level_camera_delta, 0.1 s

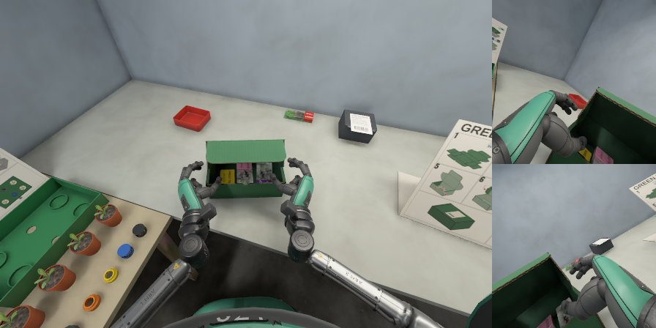R 110 460 362, -45 28 84, 81 -26 52, 53, tips 16 14 124, 26 82 125, 5 81 125, -10 41 61, -22 40 57. L -106 461 351, 41 32 86, 82 28 -50, 54, tips 16 -14 124, 24 -82 125, 4 -83 125, -10 -41 63, -21 -39 57. Base. Head -3 46. Camera 576, 0 77 64, 100 0 0

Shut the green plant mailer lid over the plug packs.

R502495475495493494522t499488500i498509500m501510500r500500502l501499503 L500494476494507504519t499511500i500491500m502492500r500500501l500500502 B500500500
